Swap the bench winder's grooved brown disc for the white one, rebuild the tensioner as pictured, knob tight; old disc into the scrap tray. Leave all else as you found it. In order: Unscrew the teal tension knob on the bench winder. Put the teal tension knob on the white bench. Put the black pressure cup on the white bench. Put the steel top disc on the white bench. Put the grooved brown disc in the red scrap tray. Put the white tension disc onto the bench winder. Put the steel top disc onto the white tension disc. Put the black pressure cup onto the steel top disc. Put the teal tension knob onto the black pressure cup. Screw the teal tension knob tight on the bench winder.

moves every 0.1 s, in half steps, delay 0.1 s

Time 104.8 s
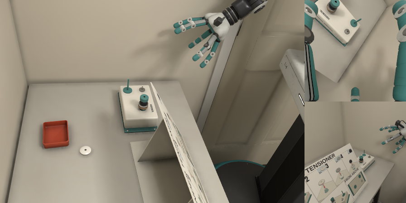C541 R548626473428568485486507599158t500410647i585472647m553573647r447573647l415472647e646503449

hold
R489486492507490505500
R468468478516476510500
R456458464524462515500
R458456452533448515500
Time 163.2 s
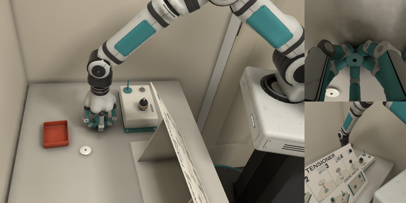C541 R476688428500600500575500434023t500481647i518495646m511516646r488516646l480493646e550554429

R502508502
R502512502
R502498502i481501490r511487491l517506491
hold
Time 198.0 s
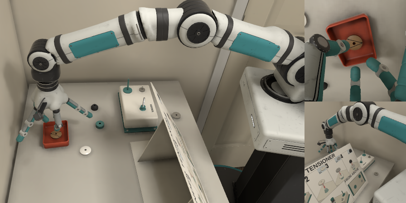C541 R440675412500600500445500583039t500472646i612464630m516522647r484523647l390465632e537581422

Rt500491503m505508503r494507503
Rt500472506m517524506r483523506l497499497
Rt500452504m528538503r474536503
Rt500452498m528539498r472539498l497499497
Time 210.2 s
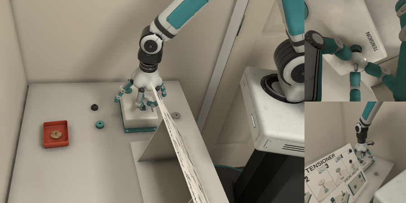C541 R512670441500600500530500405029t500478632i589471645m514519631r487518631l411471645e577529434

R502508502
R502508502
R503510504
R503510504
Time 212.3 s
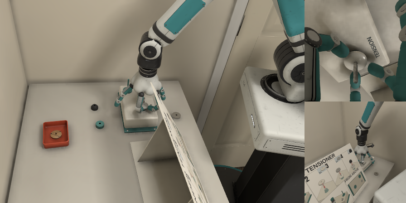C541 R512673441500600500532500405040t500471632i589471645m517523632r484522631l411471645e575530434

R527440508500530500500i516495490r499501501l484495489
R540462510500544500500i514495490l488496491
R548484511500554498500t500499500i509497492l489496492
R552496512500558498500i506498495
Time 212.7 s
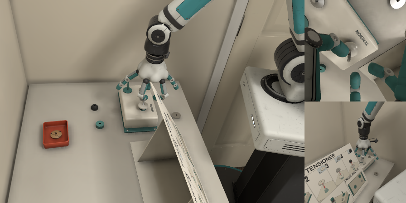C541 R518661442499600500510501400042t500471632i606466635m517523633r483523632l395466635e587524434

R552498512500560500500i502499498
R552500512500560500500i504499496l499500499
R552500512500558500500i502499498l499500499
R552498512500558500500i502499498
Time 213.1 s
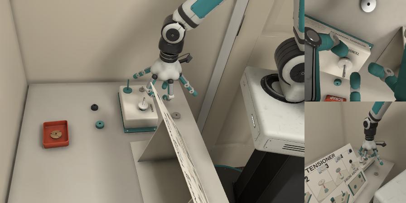C541 R529661445500600500465500406042t500470632i611464631m517523633r483523632l388463630e595521434

R552502512500560500500
R552516512500560498500i501500499
R548534511500556498500
R538560510500546500500
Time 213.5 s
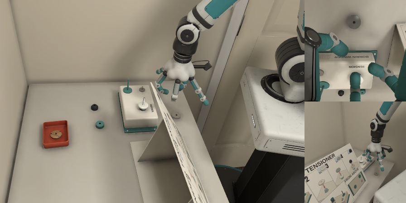C541 R539662447500600500431500428042t500470632i613463629m517523633r483523632l387463629e601519434

R527578506500532500500
R517574504500516500500
R507556503500506500500
R504528501
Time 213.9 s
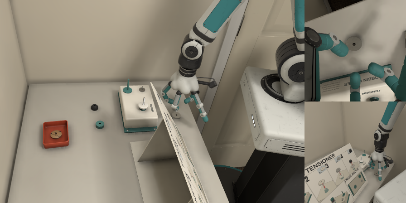C541 R546678448500600500412500453042t500470632i613464629m517523633r483523632l387463629e589523438

hold
R502498500
hold
hold
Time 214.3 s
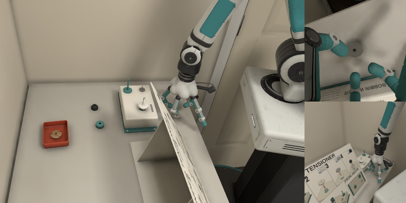C541 R547681448500600500411500454042t500470632i613464629m517523633r483523632l387463629e585525439

hold
R501522504
R499544504
R499544504
R500532502
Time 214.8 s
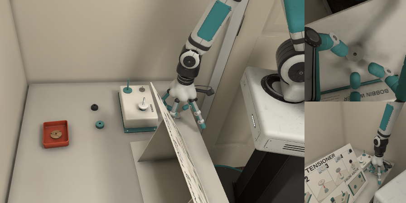C541 R546686449500600500411500453042t500470632i613464629m517523633r483523632l387463629e580528440

R502522502
R502516500
R502508500
hold
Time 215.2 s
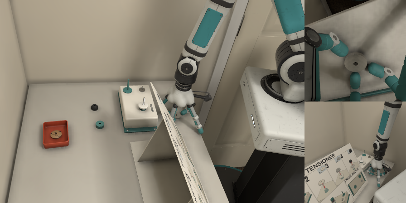C541 R546692449500600500412500453042t500471632i613464629m517523632r483523632l387463629e574532442

Rt500500501m500501501r500501501
hold
Rt500502501m499500501r501500501
Rt500505501m497497501r503497501
hold
Rt500504500m497496500r503496500
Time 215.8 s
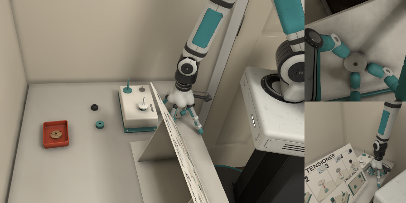C541 R546692449500600500412500453037t500474632i613464629m516522632r484522632l387463629e574532442

Rt500504500m497496500r503496500
Rt500504500m497496500r503496500
Rt500499500m500499500r500500501
Rt500503497i498501502m498497497r502497497l503501502
Rt500508494i494502505m495493495r504494495l506502505
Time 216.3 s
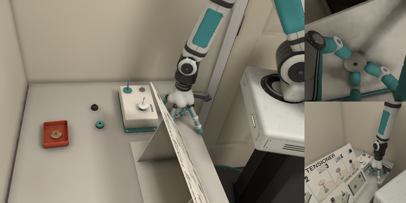C541 R546692449500600500412500453031t500476633i613464629m514519633r486519632l387463629e574532442

Rt500511493m494491494r506492494l506502505
Ri494502505m494492495l506502505
Rt500510494i494502505m494492495r506492495l506502505
Rl506502505
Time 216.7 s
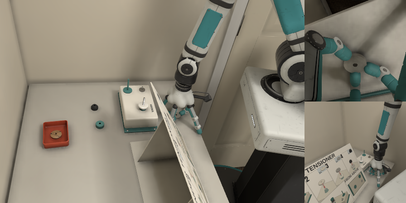C541 R546692449500600500411500453028t500478631i608465633m513518631r487518631l391465632e574532442

Ri494502505l506502505
Ri494502505
R502496502
R502468500500500502500
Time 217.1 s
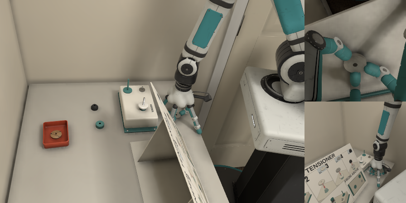C541 R546692449501600500412501453028t500478631i607466634m513518632r487518631l392465633e574532442

R500436500i493502505l506502505
R496408499500496500500l506502504
R487396496500490500500l507502504
R467400493500476500500i497501502l507502504
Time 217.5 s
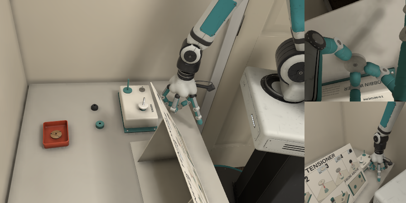C541 R545677449500600500413500451028t500478631i600468640m513518632r487518631l400468639e587524438

R448412490500462498500i497501502l507502504
R427438483500450498500l507502504
R410466479498440500500
R402490478498436500500
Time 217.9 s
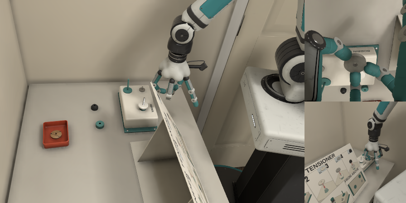C541 R532660445500600501432500426028t500478631i597469642m513518632r487518631l408470644e598520434

R404504478500438500500
R429518484500454500500
R460524492498474500500
R486516498498488502500
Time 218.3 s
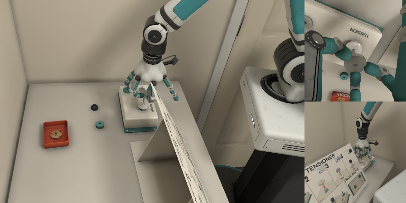C541 R514663441501600500466501406028t500478631i597469642m513518632r487518631l410471645e584525434

R498504500
hold
hold
hold
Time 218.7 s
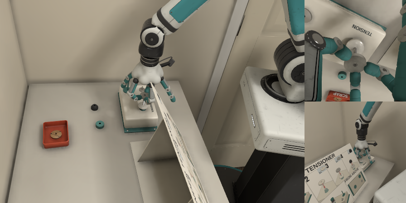C541 R513664441500600500470500405028t500478631i597469642m513518632r487518631l410471645e581527434

R500502500
R500504500
R502506502
R502508502
R502510502
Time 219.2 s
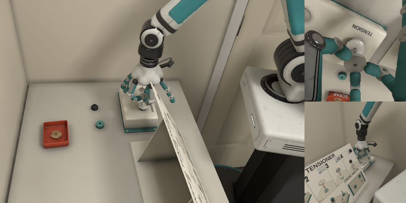C541 R512665441500600500469500405028t500478631i597469642m513518632r487518631l410471645e581527434

R502510502
R502508502
R502508500
R502508500
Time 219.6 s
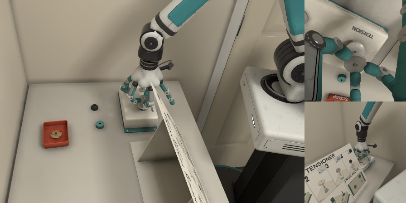C541 R512668441500600500469500405028t500478631i597469642m513518632r487518631l410471645e579528434

R502510502
R500510502
R500508502
R502508502
